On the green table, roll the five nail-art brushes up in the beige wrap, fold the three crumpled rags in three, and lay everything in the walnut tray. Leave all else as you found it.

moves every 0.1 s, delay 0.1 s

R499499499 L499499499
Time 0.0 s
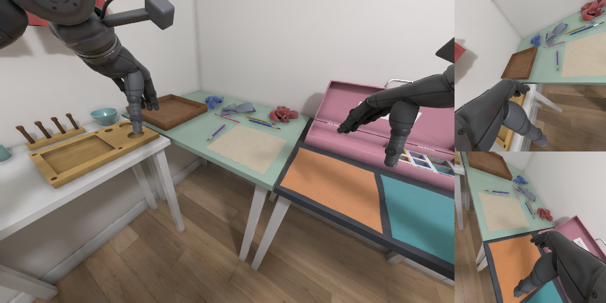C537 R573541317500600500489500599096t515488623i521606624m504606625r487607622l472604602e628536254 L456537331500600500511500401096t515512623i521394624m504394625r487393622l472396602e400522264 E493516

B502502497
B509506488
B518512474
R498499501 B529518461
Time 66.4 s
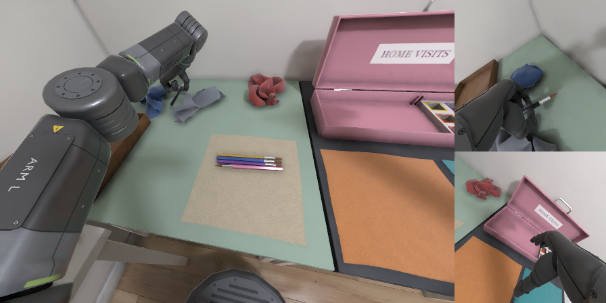C552 R597536294500600500518500598096t515488623i521606624m504606625r487607622l472604602e631531217 L447577387501599512599501490000t518464606i519446608m506456568r490459560l479460555e442535305 E512532

Lt501490494i501510493m500500499r500499499l500500499
Lt501488494i499511493
L499499498
Lt502487493i497511493m500499498r500499498l501499498
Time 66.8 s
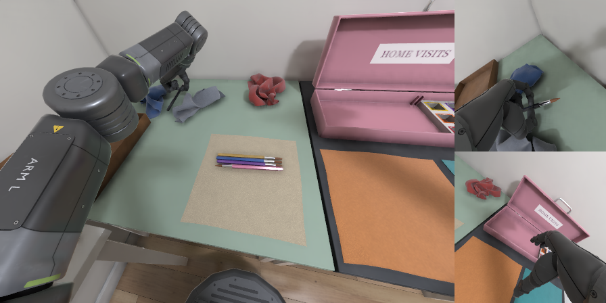C552 R597536294500600500518500598096t515488623i521606624m504606625r487607622l472604602e631531217 L448578387501599512599501490000t517464607i522446608m506456567r490458560l478460554e442535305 E512532

Lm500500497r500499497
Lm500500497l500499498
Li501513492m500499498
hold
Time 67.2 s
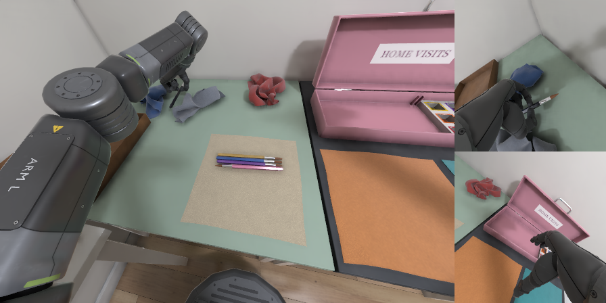C552 R597536294500600500518500598096t515488623i521606624m504606625r487607622l472604602e631531217 L448578387501599512599501489000t517464607i521446609m506456564r490457557l478458552e442535305 E512532

hold
L501486494t502492495i502508494m500500499r500499498l500500499e499490498
L503473489e497483497
L507466484t502491495i502509494r500500499e494479495
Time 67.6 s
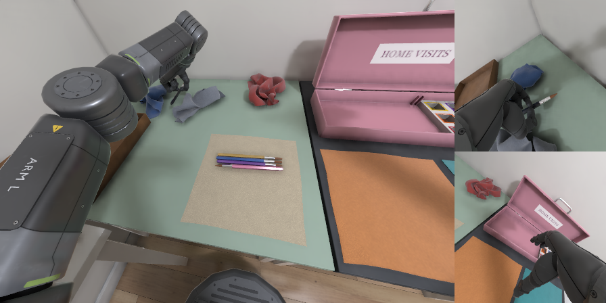C552 R597536294500600500518500598096t515488623i521606624m504606625r487607622l472604602e631531217 L448576386501599512599501489000t518464607i519446609m506455563r490457556l478458552e442534304 E512532

L511470480500501499500t501490495i501510494
L515477477500506500500
L517480475499513500500t502489495
L518483474499517500500
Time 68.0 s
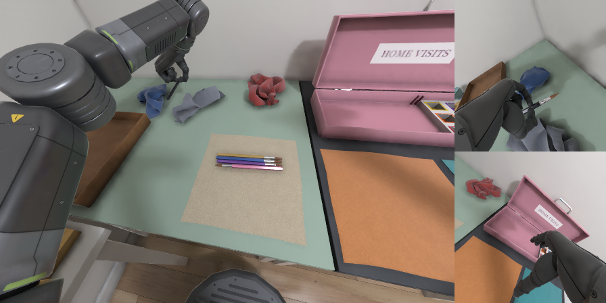C552 R597536294500600500518500598096t515488623i521606624m504606625r487607622l472604602e631531217 L452565380501599513599500487000t518464607i521446609m506455563r490457556l478458551e436525302 E512532

L518485473499517500500t502488493i500512492
L520487472500518500500t502487492i500513491
L521488472500518500500t502487493e483485491
L521490472499518500500t502486492e487482489
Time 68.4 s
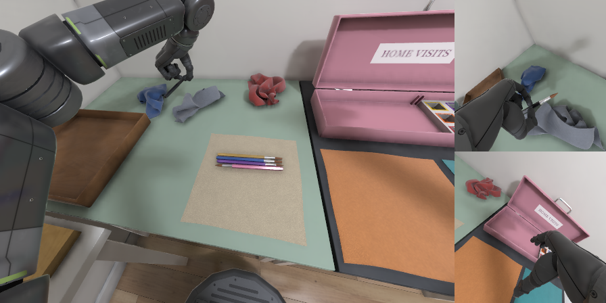C552 R597536294500600500518500598096t515488623i521606624m504606625r487607622l472604602e631531217 L460559369503599512593501464000t518464607i519446609m506455563r490457556l478458551e426521299 E512532

L521492471499518500500e490484491
L521495470499518500500t502485491
L521495472499518500500
L521495472499517500500
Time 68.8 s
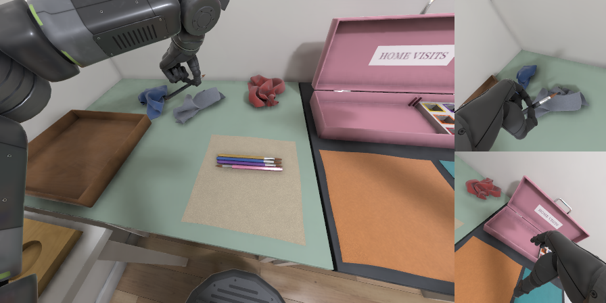C552 R597537295500600500518500598096t515488623i521606624m504606625r487607622l472604602e631532218 L470557357506599510580502440000t518464607i519446608m506455563r490457556l478458551e420515296 E512532

L521496472499518500500t502487493i502512492
L521497471499518500500t501492496i501508495
L521499471499518500500e495496496
L522500472500517500500t502491495
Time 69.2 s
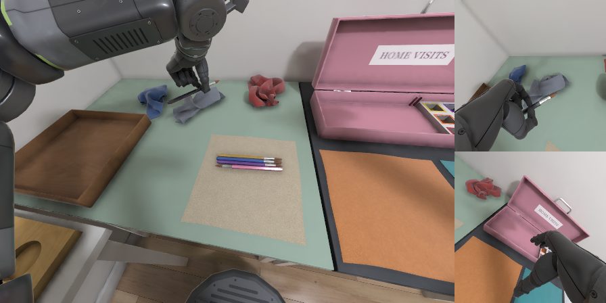C552 R597536295500600500518500598096t515488623i521606624m504606625r487607622l472604602e631532218 L478556348507599508565501424000t518464607i519446608m506455563r490457556l478458551e418515295 E512532

L522501471500518500500
L522501471500518500500
L520502471499518500500
L521504472499518500500
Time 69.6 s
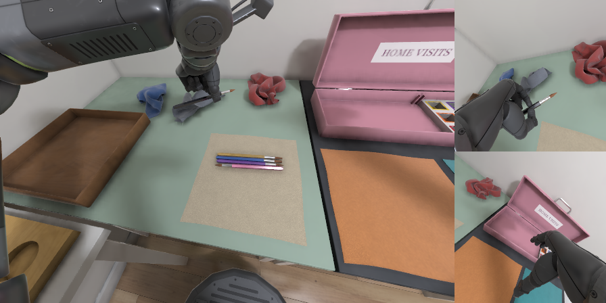C552 R597536294500600500518500598096t515488623i521606624m504606625r487607622l472604602e631531218 L487555336508599506545502411000t518464607i519446608m506455563r490457556l478458551e417512293 E512532

L522505472499518500500
L522507472499518500500e504501502
L521508472499517500500e503501502
L520510473500517500500e503501502
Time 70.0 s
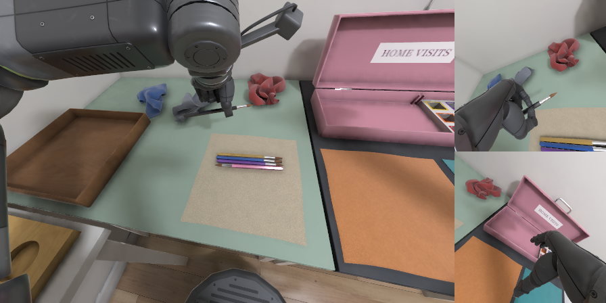C552 R597536295500600500518500598096t515488623i521606624m504606625r487607622l472604602e631531218 L497558324509600502519501402000t518464607i519446608m506455563r490457556l478458551e418513294 E512532

L520512473500518500500e506510507
L519514474500518500500
L518517475499517500500
L516522477499513500500
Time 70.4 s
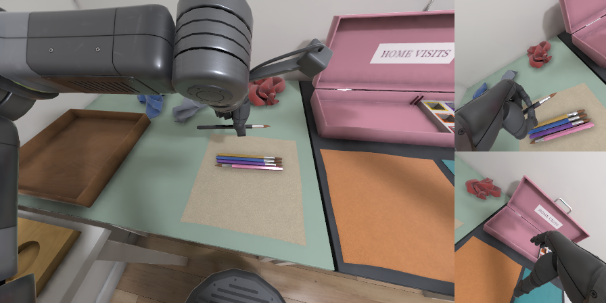C552 R597536295500600500518500598096t515488623i521606624m504606625r487607622l472604602e631531218 L504563315509600501498501400000t518464607i519446608m506455563r490457556l478458551e420516296 E512532

L514525481500509500500
L510529485
L506530490
L502520494
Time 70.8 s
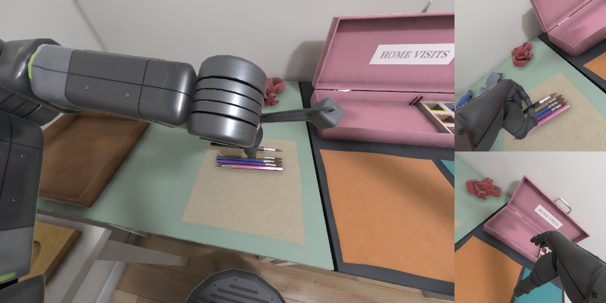C552 R597536295500600500518500598096t515488623i521606624m504606625r487607622l472604602e631531218 L510573308508600499485501401000t518464607i519446608m506455563r490457556l478458551e424520299 E512532

hold
hold
hold
L499499500
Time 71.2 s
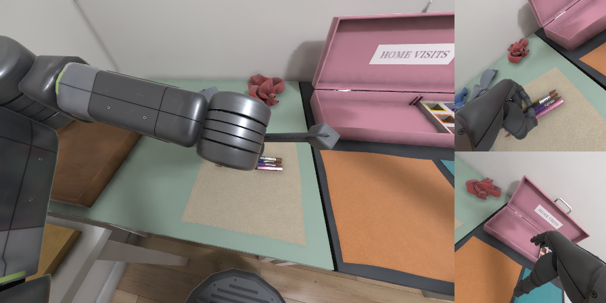C552 R596536295500600500518500598096t515488623i521606624m504606625r487607622l472604602e631531218 L511578306508600499485501401000t518464607i519446608m506455563r490457556l478458551e426523300 E512532

hold
hold
L499499501
hold
hold
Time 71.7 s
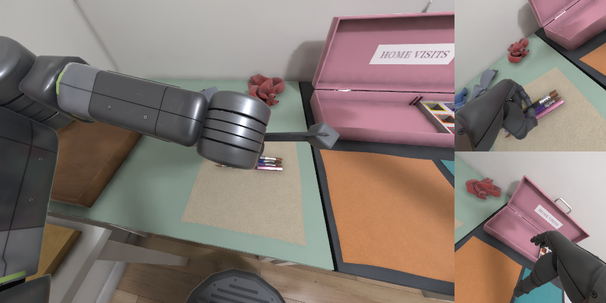C552 R597536295500600500518500598096t515488623i521606624m504606625r487607622l472604602e631531218 L511578307508600499485501401000t518464607i519446608m506455563r490457556l478458551e426523300 E512532

hold
L499503499
L499507499e501502501
L499510499e502502501
L499509500e501505502
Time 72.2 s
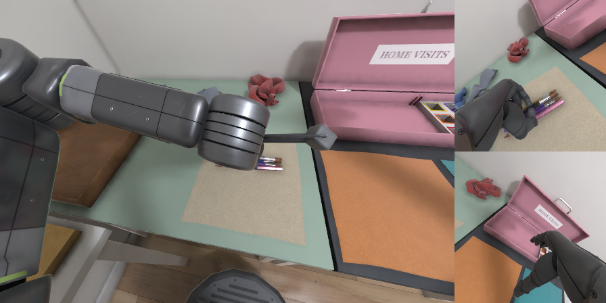C552 R597536295500600500518500598096t515488623i521606624m504606625r487607622l472604602e631531218 L511580307508600499485501401000t518464607i519446608m506455563r490457556l478458551e426523300 E512532

L499505500e500505502
Le501503501
L499499499t500491495
hold
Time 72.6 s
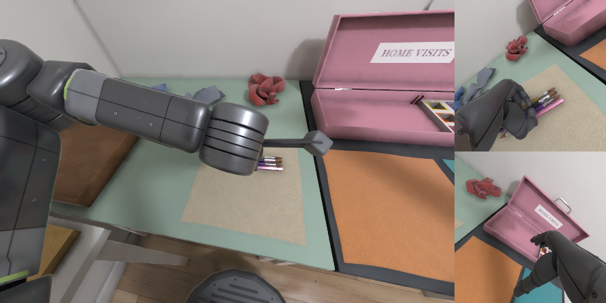C552 R596536295500600500518500598096t515488623i521606624m504606625r487607622l472604602e631531218 L511582307509600499485501401000t519464607i519446608m506455563r490457556l478458551e426524300 E512532

hold
hold
hold
hold
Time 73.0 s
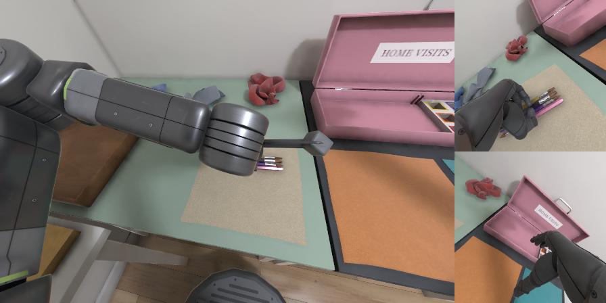C552 R596536295500600500518500598096t515488623i521606624m504606625r487607622l472604602e631531218 L511582307509600499485501401000t518464607i519446608m506455563r490457556l478458551e426524300 E512532

hold
Lt500493496i501506496
Lt500498499i500502499
Lt500501500i500499500
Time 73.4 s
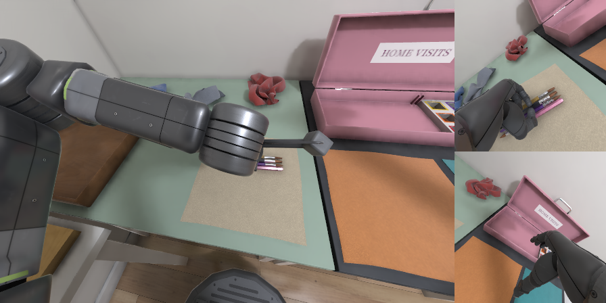C552 R596536295500600500518500598096t515488623i521606624m504606625r487607622l472604602e631531218 L511582307509600499485501401000t518464607i519446608m506455563r490457556l478458551e426524300 E512532

Lt500502500i500499500
Li500498500
Lt501503500i500497500
Lt500505500i499493500m500500502r500501502l500501501
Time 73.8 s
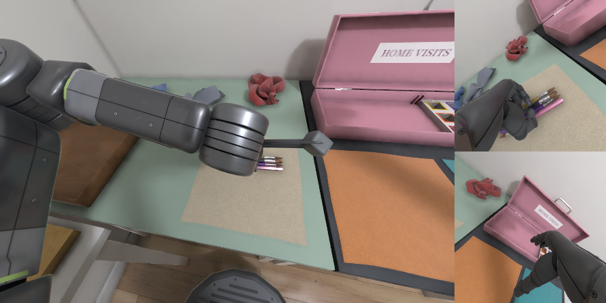C552 R596536295500600500518500598096t515488623i521606624m504606625r487607622l472604602e631531218 L511582307508600499485501401001t518466607i519444608m506455563r490457556l478458551e426524300 E512532

Lt500506501i499492500m500501506
Lt499503500m500502507r500501505l501502505
Lm500501507l501501504
Lt500499499m500500506r500501507l501501506
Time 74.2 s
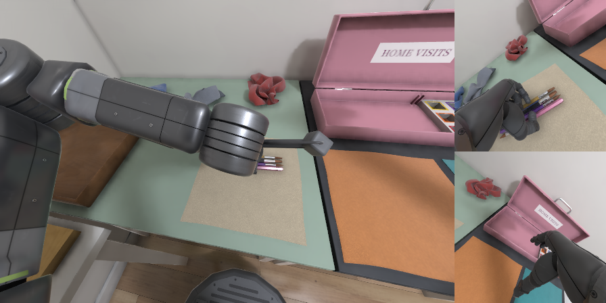C552 R596536294500600500518500598096t515488623i521606624m504606625r487607622l472604602e631531218 L511582307508600499485501401010t518472607i518436608m506457569r490458559l478460554e426524300 E512532

hold
Lr500502503l501500503
Lm500500501r500500502
Lr500500501l500500501
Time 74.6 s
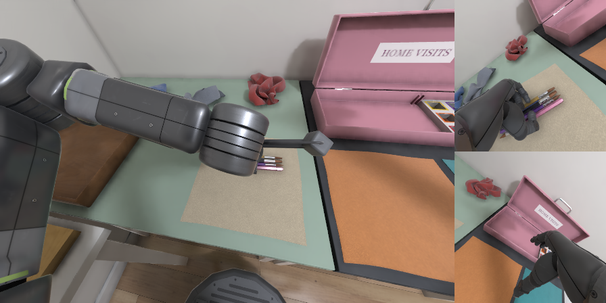C552 R596536294500600500518500598096t515488623i521606624m504606625r487607622l472604602e631531218 L511582307508600499485501401010t518471606i518435608m506457574r490460566l479461559e426524300 E512532

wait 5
L498488500500505501500
L497478501500511502500
L494471504501514502500
L492473506501514503500
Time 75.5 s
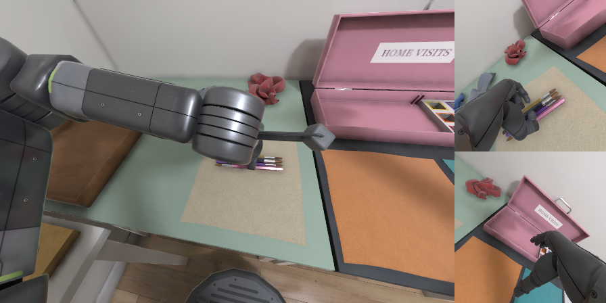C552 R596536294500600500518500598096t515488623i521606624m504606625r487607622l472604602e631531218 L510577307507600499476500403010t518471606i518435608m506457574r490460566l478461559e424523299 E512532

L488476509501514503500
L486479511501514503500e477496491
L483482513501514503500
L483484514502513502500
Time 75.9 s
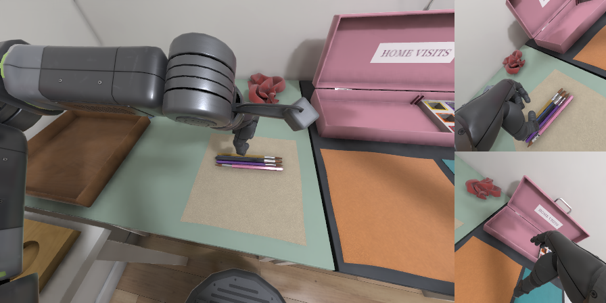C552 R596536295500600500518500598096t515488623i521606624m504606625r487607622l472604602e631531218 L506568311502600499458500409010t518471606i518435608m506457574r490460566l478461559e416521296 E512532

L488491510501508501500
L494496504
hold
hold
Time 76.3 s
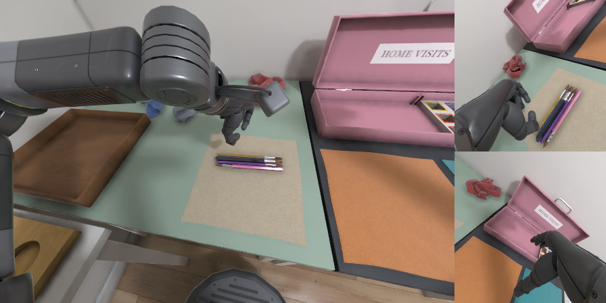C552 R597536295500600500518500598096t515488623i521606624m504606625r487607622l472604602e631531218 L502565314500600500449500414010t518471606i518435608m506457574r490460566l478461559e409521294 E512532

hold
Lt500501501i500499501
Lt500507509i498491510
Lt501522517i497475517
Lt500531516i498467513
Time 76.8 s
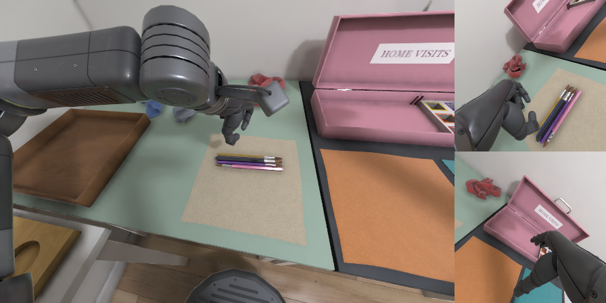C552 R597536295500600500518500598096t515488623i521606624m504606625r487607622l472604602e631531218 L502565314500600500450500414017t518475612i516430615m506457574r490460566l478461559e409521294 E512532

Lt498531508i500473505
Lt498520501i501485499
Lt497511498i500493498
hold
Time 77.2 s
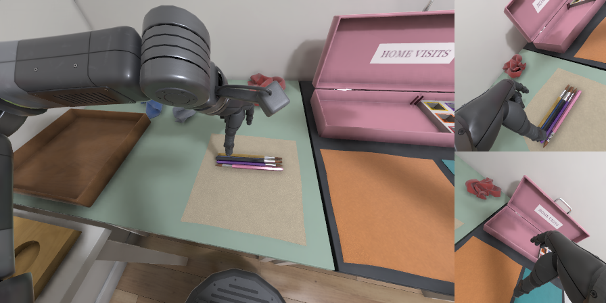C552 R597536295500600500518500598096t515488623i521606624m504606625r487607622l472604602e631531218 L502565314500600500450500414067t516509624i515397625m506457574r490460566l478461559e409521294 E512532

Lt499502499i500496499
hold
hold
hold
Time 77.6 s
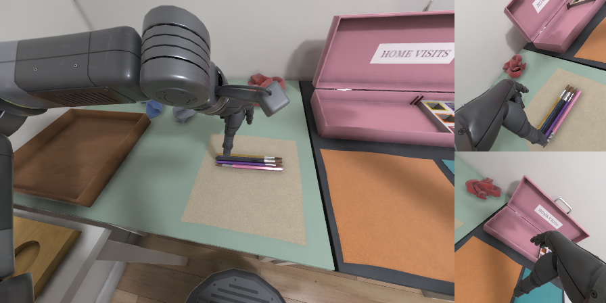C552 R597536295500600500518500598096t515488623i521606624m504606625r487607622l472604602e631531218 L502565314500600500450500414071t515512623i515395624m506457574r490460566l478461559e409521294 E512532

Rm500499500
Ri498500500m500488501r500494501l500499500
Ri496500500m500457488r500467498l502482507
Ri495500500m502442464r502438474l505451500
Rm502456455r502445453l507438474
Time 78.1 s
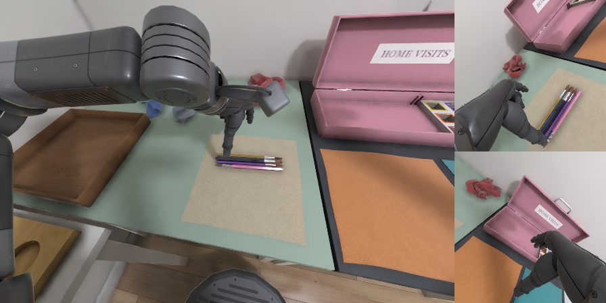C552 R597536295500600500518500598088t515488623i518605624m504576620r487585622l473594607e631531218 L502565314500600500450500414071t515512623i515394624m506457574r490460566l478461559e409521294 E512532

Ri498500500m502480465r503469452l505456455
Rl503484459
Rm500498493r500499491l500499479
Rm500500496r500500498
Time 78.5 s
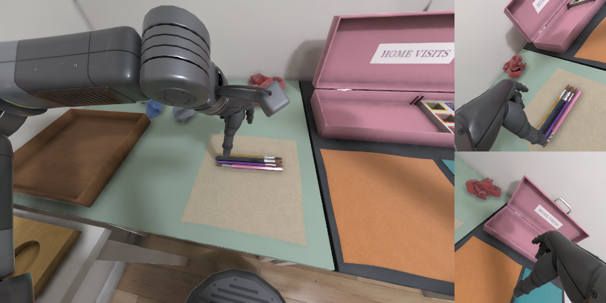C552 R597536295500600500518500598072t515488623i516605624m506544579r490540572l478538567e631531218 L502565314500600500450500414071t515512623i515394624m506457574r490460566l478461559e409521294 E512532

Rm500500497r501500498l501500498
Rl501501499
Rr500500498
Rr500500498
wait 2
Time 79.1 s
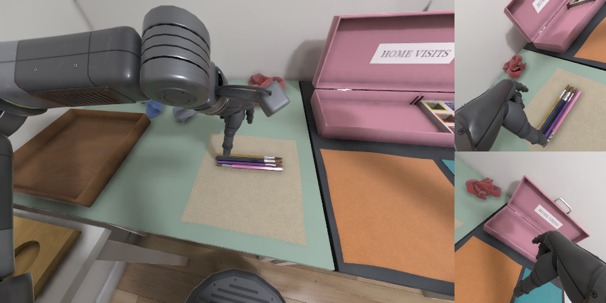C552 R597536295500600500518500598072t515488623i516605624m506543575r490539567l479539559e631531218 L502565314500600500450500414071t515512623i515394624m506457574r490460566l478461559e409521294 E512532

Rr500501499
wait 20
L496499503500507500500t500491501i500503501
L493499506500514500500t500485502i500509502
L490500509500517500500t500484501i500512501
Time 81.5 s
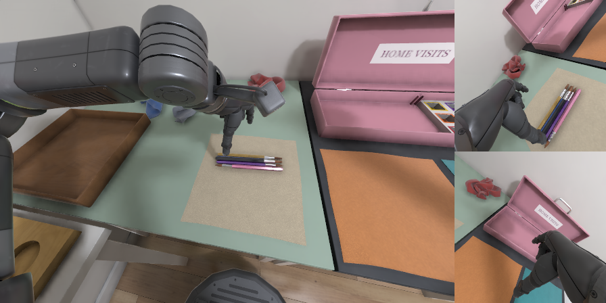C552 R597536295500600500518500598072t515488623i516605624m506543575r490540567l479539560e631531218 L501565316500600500442500418062t515504624i515398625m506457574r490460566l478461559e407523294 E512532

L490500509500517500500t500486500i500514500
L491500509500517500500t500488500i500511500
L491500509500518500500t500487500i500512500
L490500509500518499500t500486500i500513500e488511496
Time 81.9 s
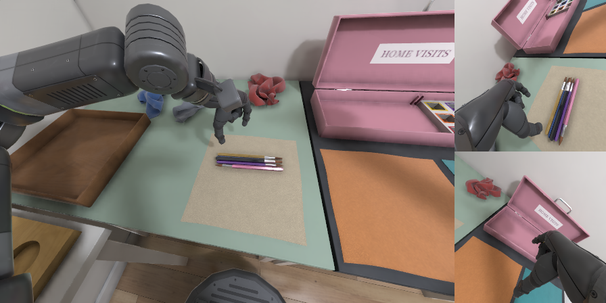C552 R597536295500600500518500598072t515488623i516605624m506543575r490540567l479539560e631531218 L498566319500600500427500432040t515489624i515413625m506457574r490460566l478461559e403527292 E512532

L490500509500518499500t500488500i500512500e489509496
L490501509501517500500t500492500i500512500
L491501509501517500500t500499500i500505500
L491501508500517500500t502484496i502519496m500500498r500500498l501500498
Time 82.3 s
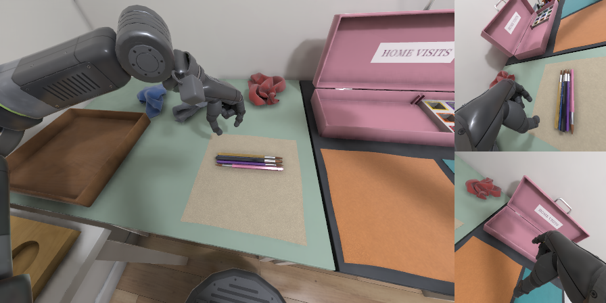C552 R597536294500600500518500598072t515488623i516605624m506543575r490540567l479539560e631531218 L495566323500600500413500451019t515476624i515428625m506457574r490460566l478461559e399531291 E512532

L491502508500517500500t500499500i500503500m500500501r500500501l501500500
L491503508500518500500t501488497i501512497m500500499r500500499l500500499
L491504509500518500500t499507502i499494502m500500501r500500501l500500501
L492504509500518500500t499505501i499495501
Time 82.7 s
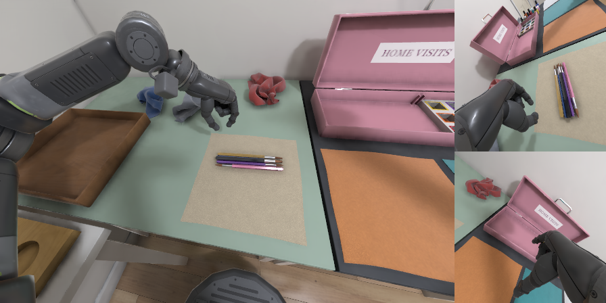C552 R597535294500600500518500598072t515488623i516605624m506543575r490540567l479539560e631531218 L491567327500600500403500476005t516467623i516439624m506457573r490460565l479461559e398536292 E512532

L492505508500517500500
L493506507500517500500
L493507507500517500500
L494508506500518500500e509506506
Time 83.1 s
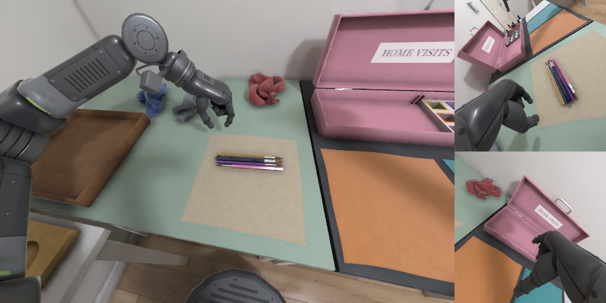C552 R597535294500600500518500598072t515488623i516605624m506543575r490540567l479539560e631531218 L488570330500600500400500499015t515474624i515432625m506457574r490460566l479461559e400540293 E512532

L494507506500517500500
L496505503501511500500
hold
hold
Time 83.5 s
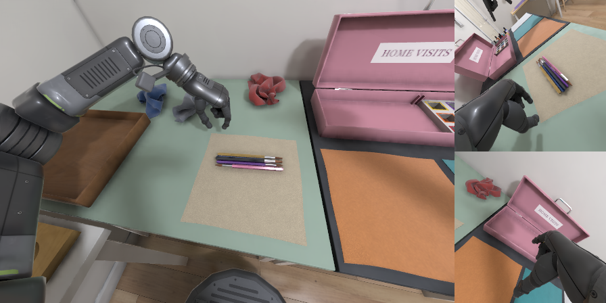C552 R597536294500600500518500598072t515488623i516605624m506543575r490540567l479539560e631531217 L487573332500600500401500515015t515474624i515432625m506457574r490460566l479461559e402542295 E512532

hold
hold
R497499500500499501500
R492500501500498502500
R486501503501497504500
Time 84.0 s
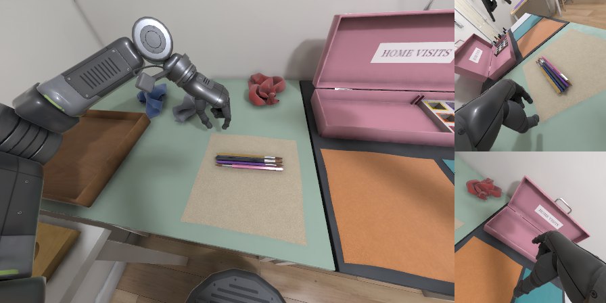C552 R595536295499600500517500599072t515488623i516605624m506543575r490540567l479539560e631531218 L487573332500600500401500515015t515474624i515432625m506457574r490460566l479461559e402542295 E512532

R481502504501495507500
R476503505501494509500e499499503
R470503506501493511500e499498503
R464503506501492514500e498498506
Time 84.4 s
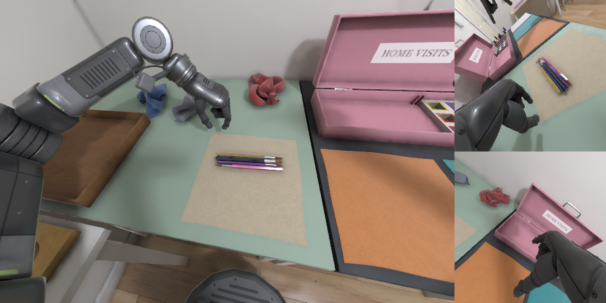C552 R586537297487599501510501600072t515488623i516606624m506543575r490540567l479539560e630531219 L487573332500600500401500515015t515474624i515432625m506457574r490460566l479461559e402542295 E512532

R458503505500491517500e498500508
R454501504499491520500e498499507
R451498502499491522500e499501507
R448495501498491525500e498501509
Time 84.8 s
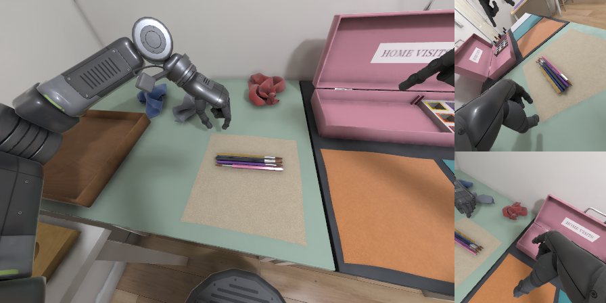C552 R568538299463593497497503600072t515488623i516606624m506543575r490540567l479539560e630531221 L487573332500600500401500515015t515474624i515432625m506457574r490460566l479461559e402542295 E512532

R445492499497492528500e497499509
R445489498495494531500e498501508
R447484497493495533500e498502509
R450479498490497536500e497503511
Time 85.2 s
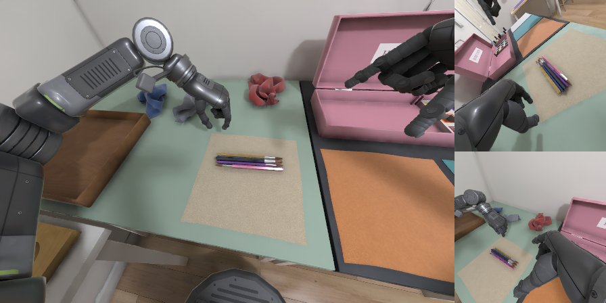C552 R546533298431571486486506599072t515488623i515606624m506543575r490540567l479539560e629531225 L487573332500600500401500515015t515474624i515432625m506457574r490460566l479461559e402542295 E512532

R454473500488499538500e498501512
R459470503485502539500e498501512
R466468508483505540500e496501513
R475469515479508541500e496503513
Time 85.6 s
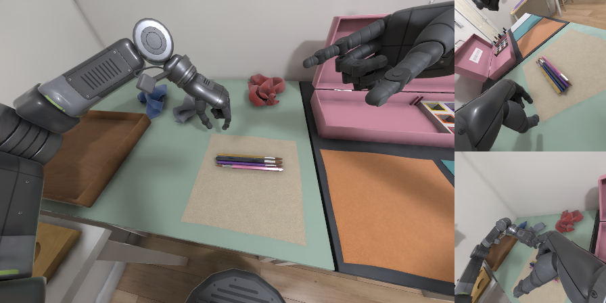C552 R528521299405523478482516597072t515488623i516606624m506543575r490540567l479539560e628531229 L487573332500600500401500515015t515474624i515432625m506457574r490460566l479461559e402542295 E512532

R485472523477510541500e496503513
R495476531473513541500e496503513
R504483539467516543500e495503514
R513488545459517545500
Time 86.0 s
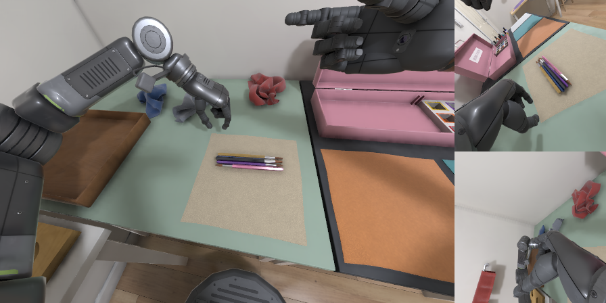C552 R525509311407464497481541589072t515488623i515606624m506543575r490540567l479539560e626532234 L487573331500600500401500515015t515474624i515432625m506457574r490460566l479461559e402542295 E512532

R520491546452515548500
R522492541449509550500
R520492534451504551500
R517493528453500551500
